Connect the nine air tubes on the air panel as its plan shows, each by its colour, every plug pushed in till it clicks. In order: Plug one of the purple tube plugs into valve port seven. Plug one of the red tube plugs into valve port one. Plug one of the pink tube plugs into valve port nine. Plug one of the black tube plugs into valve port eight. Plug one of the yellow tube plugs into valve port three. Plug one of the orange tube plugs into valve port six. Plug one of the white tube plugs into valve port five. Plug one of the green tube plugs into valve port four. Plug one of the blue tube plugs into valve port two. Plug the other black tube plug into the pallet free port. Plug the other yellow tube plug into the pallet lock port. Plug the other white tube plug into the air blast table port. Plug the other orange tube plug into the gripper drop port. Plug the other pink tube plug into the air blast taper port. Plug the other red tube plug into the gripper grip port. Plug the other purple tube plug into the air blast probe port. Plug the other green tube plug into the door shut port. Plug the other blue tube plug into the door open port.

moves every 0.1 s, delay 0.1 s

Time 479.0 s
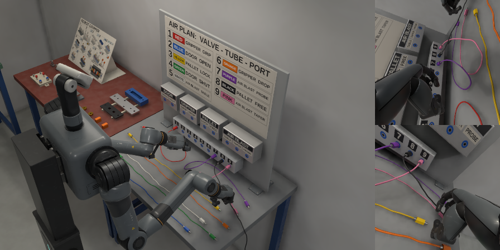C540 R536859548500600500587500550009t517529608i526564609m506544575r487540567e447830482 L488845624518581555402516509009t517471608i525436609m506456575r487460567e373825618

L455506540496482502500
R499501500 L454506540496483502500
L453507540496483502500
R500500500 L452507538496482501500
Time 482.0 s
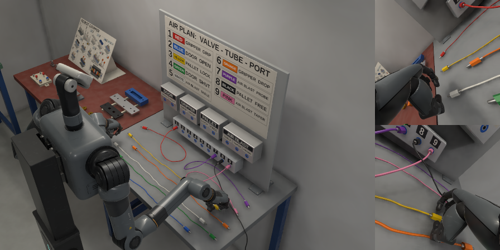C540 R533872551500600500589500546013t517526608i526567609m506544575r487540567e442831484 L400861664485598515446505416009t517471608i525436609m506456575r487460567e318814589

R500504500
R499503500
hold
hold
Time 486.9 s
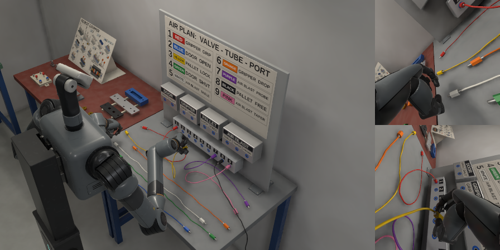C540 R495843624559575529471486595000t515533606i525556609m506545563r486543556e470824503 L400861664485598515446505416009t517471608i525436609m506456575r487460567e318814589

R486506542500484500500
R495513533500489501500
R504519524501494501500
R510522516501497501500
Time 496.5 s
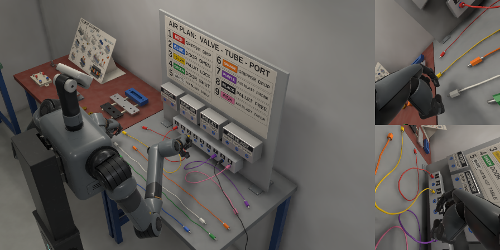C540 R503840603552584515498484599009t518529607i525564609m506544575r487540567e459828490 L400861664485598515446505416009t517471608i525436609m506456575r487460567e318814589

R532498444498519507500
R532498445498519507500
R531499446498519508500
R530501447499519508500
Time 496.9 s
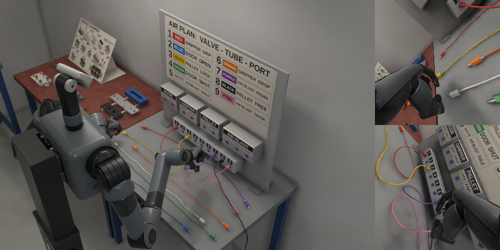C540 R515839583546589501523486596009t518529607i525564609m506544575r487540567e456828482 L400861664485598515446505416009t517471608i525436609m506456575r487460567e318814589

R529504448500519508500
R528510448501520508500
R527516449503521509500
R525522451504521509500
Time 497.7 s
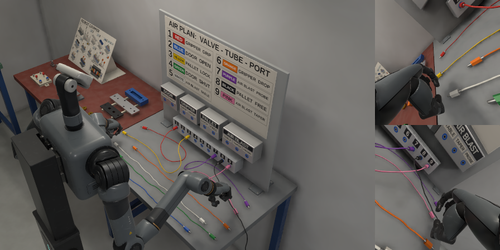C540 R536851539516598491577493564009t518529607i525564609m506544575r487540567e444828472 L400861664485598515446505416009t517471608i525436609m506456575r487460567e318814589

R518521461504517507500
R513515472503512505500
R508508484502508503500
R504503493
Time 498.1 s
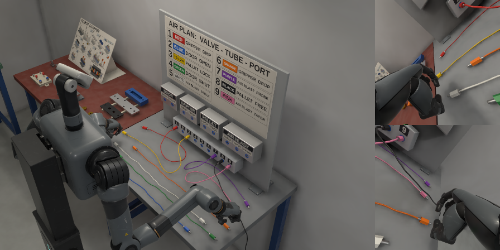C540 R543860523504600496591498542009t518529607i525564609m506544575r487540567e442828473 L400861664485598515446505416009t517471608i525436609m506456575r487460567e318814589

hold
hold
hold
R498504503t500497500i501503500
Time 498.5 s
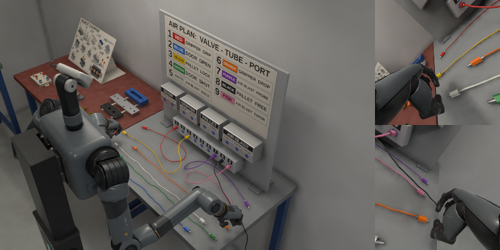C540 R544860521503600496592499539009t518529607i525564609m506544575r487540567e443828473 L400861664485598515446505416009t517471608i525436609m506456575r487460567e318814589

R497509505501500501500
R495515508502499502500t500497500
R494519510503498502500
R496519508
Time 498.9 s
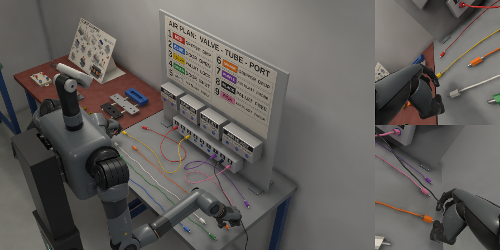C540 R543865523501600498592500540013t517526607i526567609m506544575r487540567e442829474 L400861664485598515446505416009t517471608i525436609m506456575r487460567e318814589

R498517504
R499514502
R499512501
R499509500
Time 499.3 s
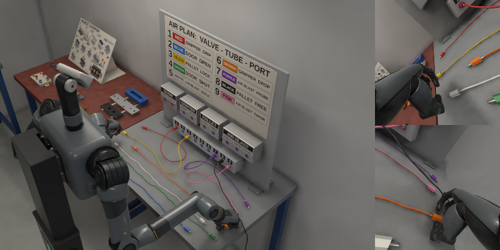C540 R542872525500600499591500541014t517526607i526567609m506544575r487540567e440829475 L400861664485598515446505416009t517471608i525436609m506456575r487460567e318814589

R500506500
hold
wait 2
Rt500505501i500496501
hold
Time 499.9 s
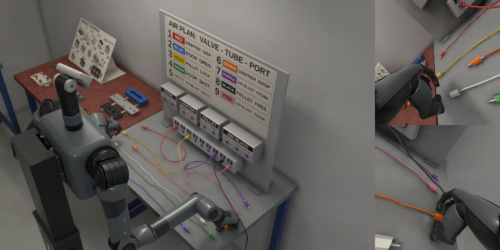C540 R542874525501600500591499541013t517526607i526567608m506544575r487540567e440829476 L400861664485598515446505416009t517471608i525436609m506456575r487460567e318814589

Ri500495500
Rt500502500i500495500
Ri500495500
Rt500501500i500495500
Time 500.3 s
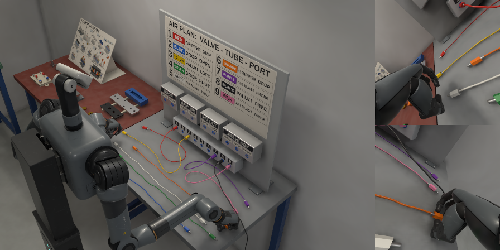C540 R542874525501600500591499541005t517530607i525560609m506544575r487540567e440829476 L400861664485598515446505416009t517471608i525436609m506456575r487460567e318814589

Rt500498500i500499500
Rt500501499i500499499m500500498r500500498
Rt501503499i500498498m500500497r500500497
R499503499i500498499m500500497r500500497
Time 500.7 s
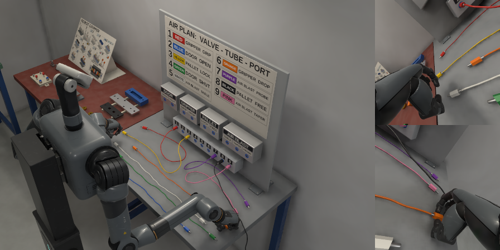C540 R542874525501600500591499541005t517530606i525558608m506544574r487540566e440829476 L400861664485598515446505416009t517471608i525436609m506456575r487460567e318814589

Rt501504500i500497500m500500497r500500497
R499502499499500500500t500503500m500500497r500500497
R499502499495500497500
R499503500489500491500t500504499i500496498m500500497r500500497
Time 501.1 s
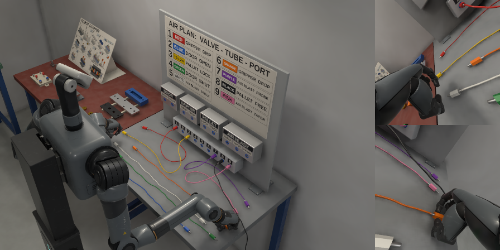C540 R542874525501600499591499541004t518531607i525558608m506544570r487540562e440829476 L400861664485598515446505416009t517471608i525436609m506456575r487460567e318814589

R499502500484501487500
R498502500481501485500i500496499m500500497r500501497e490502505
R499502501480501483500e494500500
R499503500480500483500m500500497r500501498
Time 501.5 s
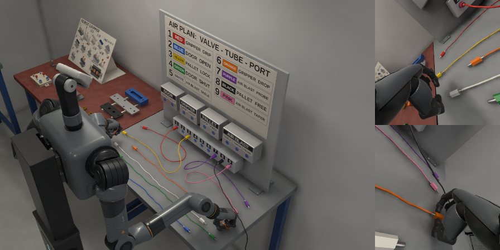C540 R542873525521595475591491541003t517531606i525557608m506544567r487541558e436830478 L400861664485598515446505416009t517471608i525436609m506456575r487460567e318814589

R499503500479500483500
R499504500479501483500
R499504500482501485500m500501499r500501499
R500505500487500489500
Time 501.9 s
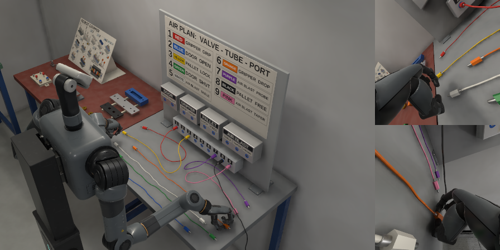C540 R542872525540578452588482544003t516531607i525557607m506544564r487541557e434831480 L400861664485598515446505416009t517471608i525436609m506456575r487460567e318814589

R501505499491500493500
hold
hold
hold
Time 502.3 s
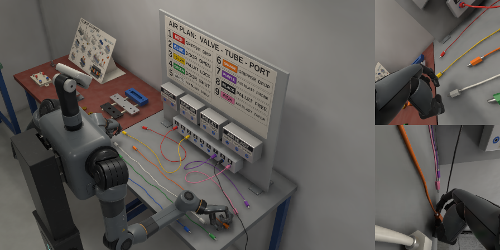C540 R542872525549565442586477547003t516531607i525556607m506545564r486542556e435831481 L400861664485598515446505416009t517471608i525436609m506456575r487460567e318814589

R501501498t503508497i500494498m500500501r500500501
R501497498499500502500t503513495i499490496
R500488502499497503500t503514495i499489495
R498478508500494504500t503514494i499488493m500500499
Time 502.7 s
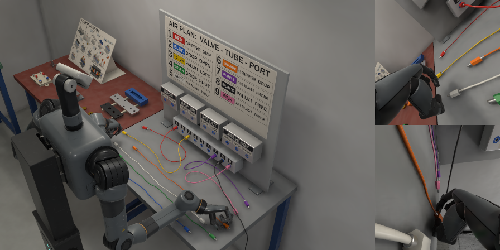C540 R542871524548566442586479547002t517532607i525556608m506545564r486542557e435831481 L400861664485598515446505416009t517471608i525436609m506456575r487460567e318814589

R493473516501488504500i499487492r500500499
R488472525501482504500e500496486
R485472534501476504500e505494480
R484472540501471504500
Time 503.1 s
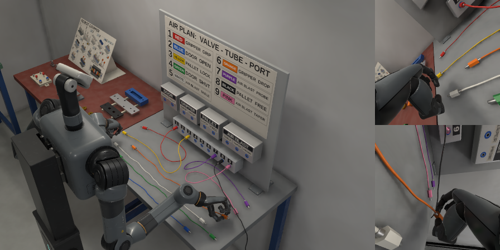C540 R540861532553569451577484561001t516533607i525557609m506545564r486542556e434830477 L400861664485598515446505416009t517471608i525436609m506456575r487460567e318814589

R483473542502469504500
R482474544502468503500
R482477547502469503500
R481482550502471503500
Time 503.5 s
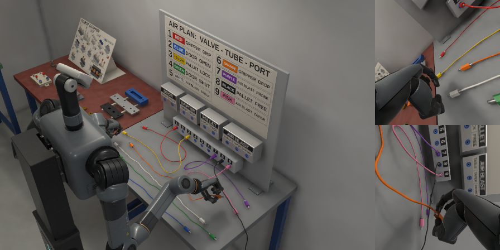C540 R532850551565573480543486589001t516533607i525557609m506545564r486542556e441826468 L400861664485598515446505416009t517471608i525436609m506456575r487460567e318814589

R481488552501473502500
R481493554501474501500
R481495556501474501500
R481497557501474501500
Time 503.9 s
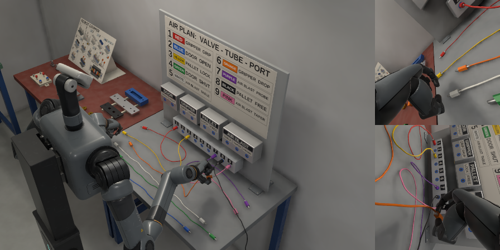C540 R524844574566575508504486599001t516533607i525557609m506545563r486542556e458822467 L400861664485598515446505416009t517471608i525436609m506456575r487460567e318814589

R481497558501474500500
R482498556500475500500
R486502551500479501500
R493507543500483501500
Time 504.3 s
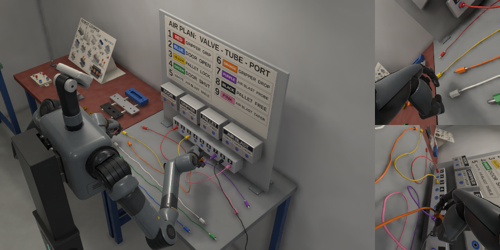C540 R515843600558575531467486593001t516533607i525557609m506545563r486542556e477816477 L400861664485598515446505416009t517471608i525436609m506456575r487460567e318814588

R501513532501489501500
R508518523501494501500
R510520516
R511519511
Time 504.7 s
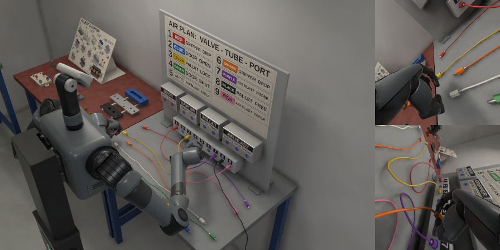C540 R515849615551575541451486586001t516533607i525557609m506545563r486542556e487811489 L400861664485598515446505416009t517471608i525436609m506456575r487460567e318814588

R508514507
R505508504
hold
R501501500
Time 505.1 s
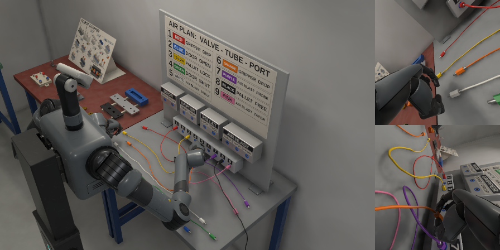C540 R518855618551576542451485586001t516533607i525557609m506545563r486542556e488811493 L400861664485598515446505416009t517471608i525436609m506456575r487460567e318814589

Rt505513495i499486492
Rt503513494
hold
R502500502499501500500
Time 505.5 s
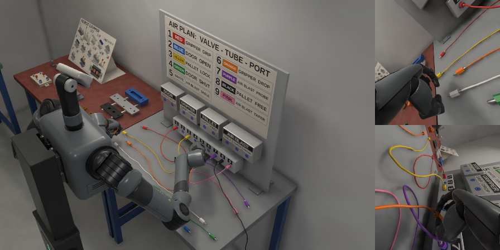C540 R519856618551575542451485586001t516533607i525556609m506545563r486542556e488811493 L400861664485598515446505416009t517471608i525436609m506456575r487460567e318814589

R506499506497502502500
R508498509497502502500
R507499508498502501500t504512495i499488493
R506500506
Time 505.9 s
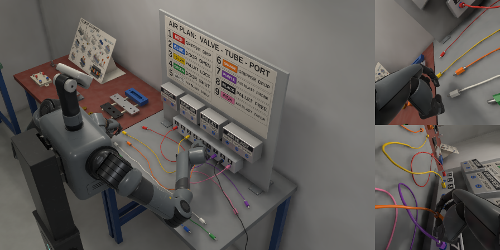C540 R521855620550578538453487587000t514533607i525555609m506545563r486542556e489810497 L400861664485598515446505416009t517471608i525436609m506456575r487460567e318814589

R505499504501500499500
R504496503503499496500
R504496503505498494500i499489494
R504496503508497491500
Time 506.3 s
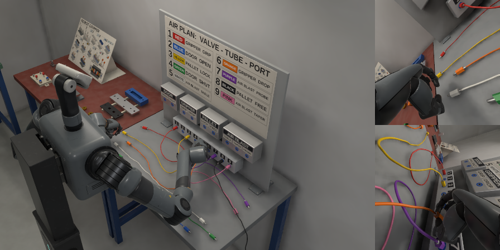C540 R522855621552575540453487587001t515533607i525555609m506545563r486542556e488811498 L400861663485598515446505416009t517471608i525436609m506456575r487460567e318814589

R504496503511497487500
R504496504511497487500
R505496504508498491500
R505496505505499495500
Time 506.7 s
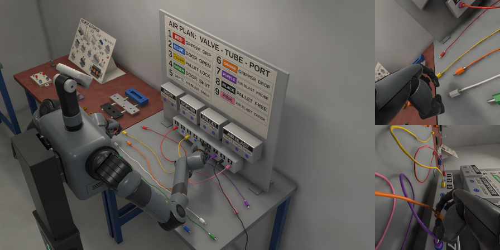C540 R522855622560562550447484583001t515533606i525555609m506545563r486542556e483815495 L400861664485598515446505416009t517471608i525436609m506456575r487460567e318814589

hold
hold
hold
hold
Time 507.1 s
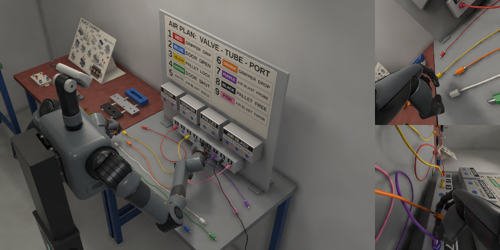C540 R523854623562558553446483582001t515533606i525555609m506545563r486542556e482816495 L400861664485598515446505416009t517471608i525436609m506456575r487460567e318814589

R502499501498501503500t503513495i499487492
R500500500495502506500t503514495
R497502497492503509500
R494504495490504511500
